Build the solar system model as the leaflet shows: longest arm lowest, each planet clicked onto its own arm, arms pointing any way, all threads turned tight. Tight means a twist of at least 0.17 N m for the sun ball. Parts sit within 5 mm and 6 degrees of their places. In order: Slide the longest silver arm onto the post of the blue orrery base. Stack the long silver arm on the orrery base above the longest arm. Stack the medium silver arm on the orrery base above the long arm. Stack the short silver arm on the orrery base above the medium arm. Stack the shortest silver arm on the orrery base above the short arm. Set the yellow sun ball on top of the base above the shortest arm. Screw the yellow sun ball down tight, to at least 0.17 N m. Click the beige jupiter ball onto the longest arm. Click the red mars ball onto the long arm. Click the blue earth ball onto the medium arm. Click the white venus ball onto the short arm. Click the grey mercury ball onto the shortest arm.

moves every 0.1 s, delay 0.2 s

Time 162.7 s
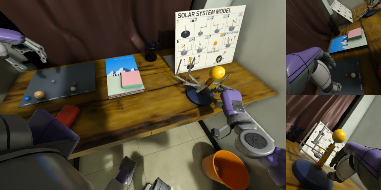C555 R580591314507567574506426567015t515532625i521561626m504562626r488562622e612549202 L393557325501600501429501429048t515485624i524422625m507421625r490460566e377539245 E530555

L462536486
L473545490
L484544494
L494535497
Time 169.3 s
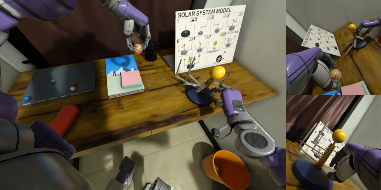C555 R581591314507567574506426567015t515532625i521561626m504562626r488562622e612549202 L497548340500600499409499458029t515476624i523432625m506432625r490458556e407519309 E530555

L556500510500505500500e552496522
L556501510500504499500e553496518
L556501510501504499500
L552502510501504499500
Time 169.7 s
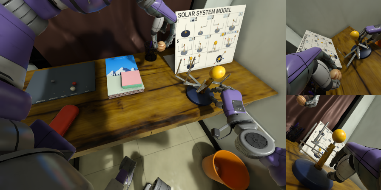C555 R581591314507567574506426567015t515532625i521561626m504562626r488562622e612549202 L521548345499600499407499464029t515476624i523432625m506432625r490458556e428517320 E530555

L541508508
L526512506500502500500
L512509503
hold
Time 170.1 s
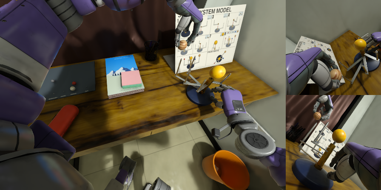C555 R580590314507567574507426567015t515532625i521561626m504562626r488562622e612549202 L542550348500600499405499469029t515476624i523432625m506432625r490458556e448516324 E530555

L499500500501500499500
hold
hold
L499508502499500499500
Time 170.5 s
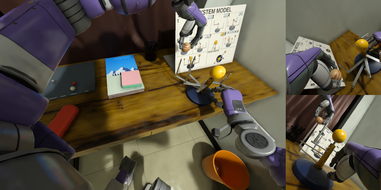C555 R580590314507567574506426567015t515532625i521561626m504562626r488562622e612549202 L545552349500600500404500470029t515476624i523432625m506432625r490458556e451517325 E530555

L498515503498500498500
L498520502498500497500
L499518500498500498500
R500503500 L500514500499500499500e497504500
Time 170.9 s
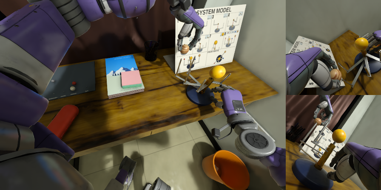C555 R580590314507567574506426567015t515532625i521561626m504562626r488562622e612549202 L544555350501600499405501470029t515476624i523432625m506432625r490458556e450519325 E530555

R500506501 L500508500
R500508501 L500505500
R500507501 L500505500
R500506501
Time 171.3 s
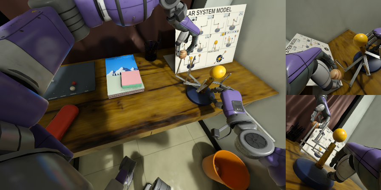C555 R580591314507567574506426567015t515532625i521561626m504562626r488562622e612549203 L544561350504600497405503470029t515476624i523432625m506432625r490458556e448522325 E530555

hold
Rt500496501
hold
Rt500494501
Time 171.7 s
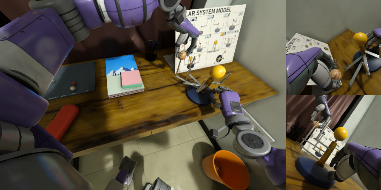C555 R580593314507567574506426567011t515535624i521561626m504562626r488562622e612550203 L544562350504600497405503470029t515476624i523432625m506432625r490458556e448522325 E530555

hold
Rt499493502 L500501501
Rt499493502
Rt499492502 L501502501
hold
Rt500491502
L500501500
Rt500490502 L500503500t501478494i499510497m500512495r500499500
R501506501 L500506501t502473491i499513496m500514494
Rt500489502 L500510501t502472491
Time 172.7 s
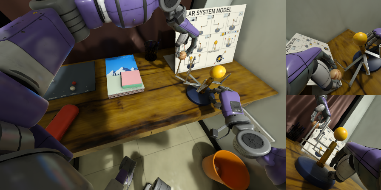C555 R580592314507567574506426567012t515534624i521561626m504562626r488562622e612550203 L544562350504600497405503470029t515476624i523432625m506432625r490458556e448523325 E530555

L500513501m499514495
R500506502t499488502 L500516501i498512497
Rt499487502 L500518500
L500520500t503471491
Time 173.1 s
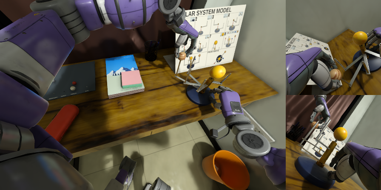C555 R581593314507567574506425566012t516535624i521561626m504562626r488562622e612550203 L545563350505600498405504470028t515476624i524433624m506433625r490457556e448523325 E530555

Rt499487503
Rt499486503
hold
Rt499485503
L500516501
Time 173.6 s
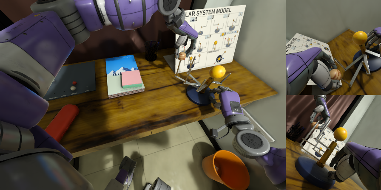C555 R581593314507566574506425566012t515534624i521561626m504562626r488562622e612551204 L545563351505600498405504470028t514476624i523433624m506433624r490457556e448524325 E530555

Rt499484503 L500511500
Rt499484502 L500506500
Rt499483502 L500501500
L501497501
Rt499483502 L501494501
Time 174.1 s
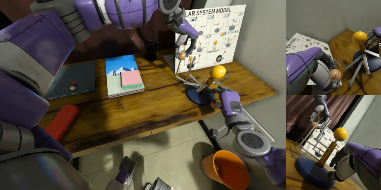C555 R581592314507566574506425566012t515534624i521561626m504562626r488562622e612550203 L544563350504600498405503470028t514476624i523433625m506433625r490457556e448524325 E530555

Rt499482502 L501493501
hold
hold
Rt499481503
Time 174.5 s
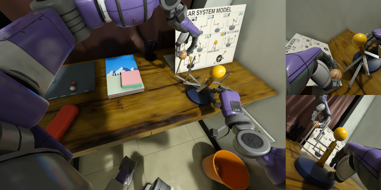C555 R581592314507566574506425566013t516534624i521561626m504562626r488562622e612550203 L545561349503600497404502471028t515475624i524432625m506432625r490457556e449523325 E530555

Rt498481503
R500505500 L500500502
R500501499 L500504502
R500498499t498480502 L500505502t501486496i499507498m500508497
R500495499 Lt501500500i500499500m500501500
R500496499t498485501 Lt500501500m500499500
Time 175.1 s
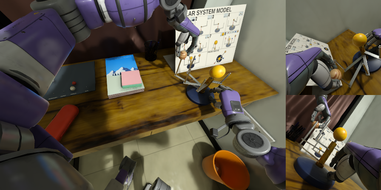C555 R581592314507567574507425566015t516532625i521561626m504562626r488562622e612550203 L545561350503600497404502470028t515475624i524432625m506432625r490457556e449523325 E530555

Rt499490501 L500500499t500501500i500498500m500498500
Rt499495501 L500495499t500501500i500498500m500498500
R500501500t500498501 L500487500t500502500i500497500m500497500
Rt499500500 L491481500t500507500i500492500m500492500r500502504e493489499
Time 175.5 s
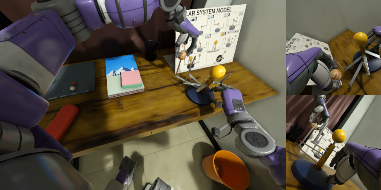C555 R580590314507567574506426566025t514521626i521561626m504562626r488562622e612549202 L544562350504600497405503470032t515478624i524431625m506430626r490457556e448523325 E530555

Rt500502500 L474480498500499500500t500507500r500501505e476488497
Rt500504499 L458484497500498500500t500495499i500502500m500503499r500502509
Rt500505499 L449493496500498500500t501483498i499510499m500511498r500501505
Rt501506499 L446498496500498501500t500494500i500504500m500505500r500501504
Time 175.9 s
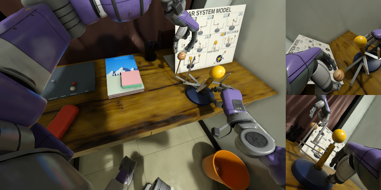C555 R580590314507567574507426567024t514522626i521561626m504562626r488562622e612549203 L540556350504600498405503470045t515483624i524423625m506423626r490458559e444520324 E530555

R500500500t501506499 L443501495500498501500t500498500i500501500m500501500
Rt501505499 L444501495t501491498i500506499m500505499r500500499
L443500495500498501500t500499500i500501500m500501500r500500501e451501475
L444500495t501492498i500504499m500505499r500500499e456498473
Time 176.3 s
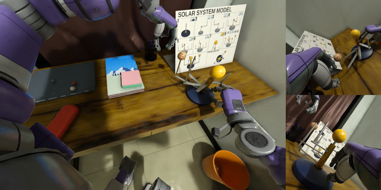C555 R580590314507567574506426567018t515529625i521561626m504562626r488562622e612549202 L518553348503600498406503467029t515474624i523429625m506430625r490460565e424521319 E530555

L444500495499498501500t499508502i500497501m500497501r500500501
L444501496499498501500i500498501
L442501496500498501500
L444500496500498501500
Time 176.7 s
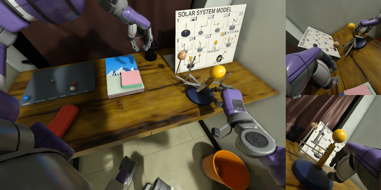C555 R580590314507567574506426567015t515532624i521561626m504562626r488562622e612549202 L494553345503600499407502465020t516468623i523433625m506434624r490459565e405521307 E530555

L443500495500498501500
L445500495500498501500
L445501495
L444502496500498501500
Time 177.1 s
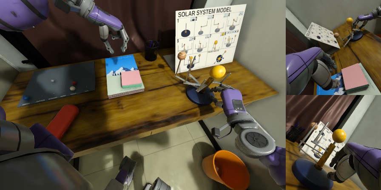C555 R580590314507567574506426567015t515532624i521561626m504562626r488562622e612549202 L470553343502600499408502462030t515476625i523430626m506431625r490459566e390522292 E530555

L444504496500498501500
L444506496500498501500e486505467
L444509496499498501500
L446512496500498500500
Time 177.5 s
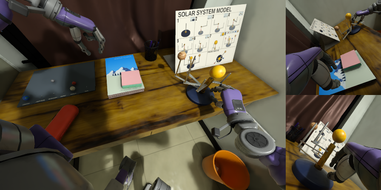C555 R580590314507567574506426567015t515532624i521561626m504562626r488562622e612549202 L447554341501600500409501459030t515476625i523430626m506431625r490459566e382523276 E530555

L447517495500498501500
L450522496500498501500
L454529496
L461538497500498501500e498507487
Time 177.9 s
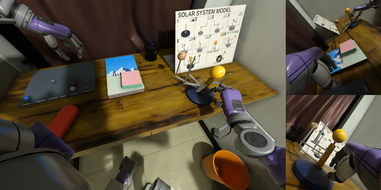C555 R580591314507567574506426567015t515532624i521561626m504562626r488562622e612549203 L424560339501600500410501456030t515476625i523430626m506431625r490459566e378525263 E530555

Re501498501 L471546498e499509491
L483545499
L493538500
L499525499
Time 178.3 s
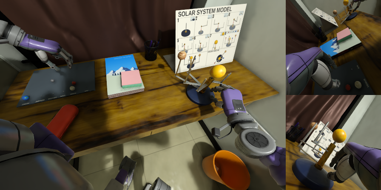C555 R580590314507567574506426567015t515532624i521561626m504561626r488562622e612549203 L408574338500600500411500454030t515476625i523430626m506431625r490459566e377527257 E530555

L500511499
L500503500
hold
hold
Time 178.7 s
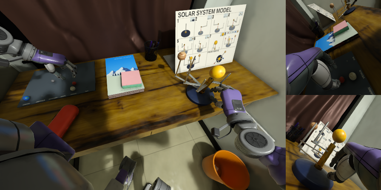C555 R580590314507567574506426567015t515532624i521561626m504562626r488562622e612549203 L406586338500600500411500454030t515476625i523430626m506431625r490459566e377528257 E530555

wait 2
L501499500
hold
L500499500
hold
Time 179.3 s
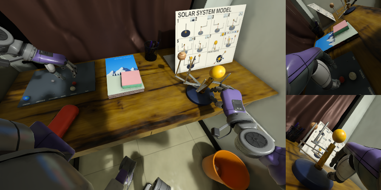C555 R580590314507567574506426567015t515532624i521561626m504562626r488562622e612549203 L406586338500600500411500454030t515476625i523430626m506431625r490459566e377528257 E530555

hold
L499507499
L499514499
L499521500
L500523500
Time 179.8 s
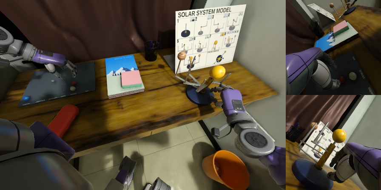C555 R580590314507567574506426567015t515532624i521561626m504562626r488562622e612549203 L406587338500600500411500454030t515476625i523430626m506431625r490459566e377528257 E530555

L500519500
L500513500
L500507500
hold
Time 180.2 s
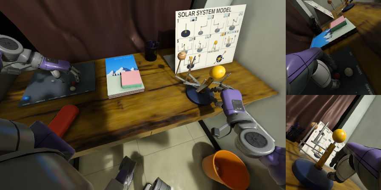C555 R580590314507567574506426567015t515532624i521561626m504562626r488562622e612549203 L406595338500600500411500454030t515476625i523430626m506431625r490459566e377529259 E530555

hold
Lt500495500i500503500m500503500
Lt500493500i500506500m500505500
Lt500493500i500506500
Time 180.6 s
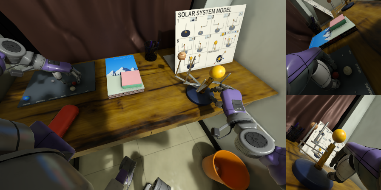C555 R580590314507567574506426567015t515532624i521561626m504562626r488562622e612549203 L406597338500600500411500454030t515476625i523431626m506431625r490459566e377529259 E530555

Lt500494500i500506500m500505500
Lt500495500i500506500m500505500
Lt500495500i500506500m500505500
Li500502500m500505500
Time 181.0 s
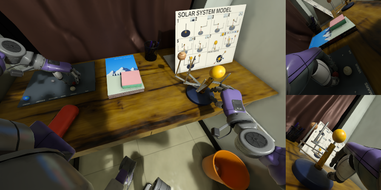C555 R580590314507567574506426567015t515532624i521561626m504562626r488562622e612549203 L406597338500600500411500454015t515468625i524438626m506437625r490459566e377529259 E530555

Lt500499499m500505500
Lt501493498i499505499m500502499
Lt501487496i499507498m500503498r500500497
Lt501486496
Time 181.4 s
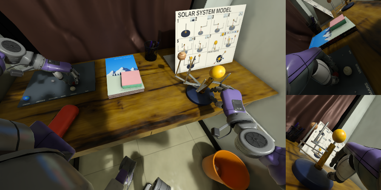C555 R580590314507567574506426567015t515532624i521561626m504562626r488562622e612549203 L406597338500600500411500454012t515467625i524440626m506441626r490459566e377529259 E530555

Li499507498m500504498r500500497
Lm500505498r500500497
Lt502489497
Lr500500497
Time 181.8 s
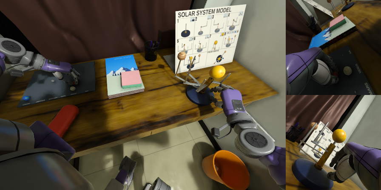C555 R580590314507567574506426567015t515532624i521561626m504562626r488562622e612549203 L406597338500600500411500454009t514465625i524441626m506440625r490459562e377529259 E530555

hold
Lr500499497
L500501500
hold
Lr500499498
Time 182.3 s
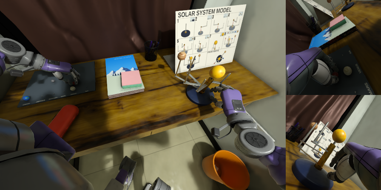C555 R580590314507567574506426567015t515532624i521561626m504562626r488562622e612549203 L406597338500600500411500454009t514465625i524442626m507440625r490459559e377529259 E530555

Lt503487496i498507497m499506497
Lt503485495i498508497m499507497r500499499
Lt503484495
L500495500
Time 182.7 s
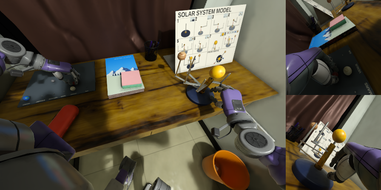C555 R580590314507567574506426567015t515532624i521561626m504562626r488562622e612549203 L406597338500600500411500454009t515465625i524442626m506441625r490458556e377529259 E530555

L500484500
L502469500500501500500i498509497e499499494
L507455500500502500500
L516448502500503500500
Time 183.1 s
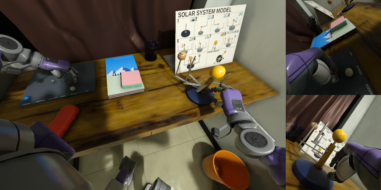C555 R580590314507567574506426567015t515532624i521561626m504562626r488562622e612549203 L406592337500600500411500455008t515465625i524442626m506441625r490457556e377529259 E530555

L525450502500504500500
L535455503500505500500
L541462503500506500500
L547469504499507500500
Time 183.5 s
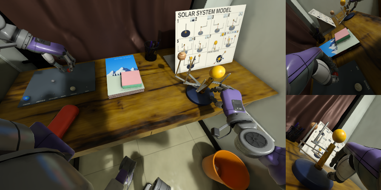C555 R580590314507567574506426567015t515532624i521561626m504562626r488562622e612549203 L413572338500600501409500459008t515465625i524442626m506441625r490457556e377527259 E530555

L551474504499507499500e507499528
L555478505500507499500e510500533
L554483505500507500500
L555486504500507500500
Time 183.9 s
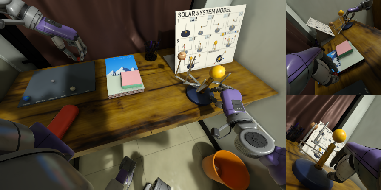C555 R580590314507567574506426567015t515532624i521561626m504562626r488562622e612549203 L433559340500600500405500468008t515465625i524442626m506441625r490457556e379524268 E530555

L556489504500507499500
L556491504500507499500
L558493505500507500500
L558494505500507500500
